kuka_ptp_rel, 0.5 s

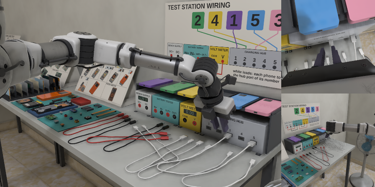R joints -16 91 99 95 -62 -68 -70, 804 -310 70, 48 -14 -87, -29 -96 0, 22. Torso joints 641. Camera -11 -479 407, 84 47 -27, 49 -87 -1

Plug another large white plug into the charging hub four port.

PTP_REL {A1 -8.44, A2 -0.63, A3 1.67, A4 9.29, A5 3.32, A6 0.42, A7 -2.48}
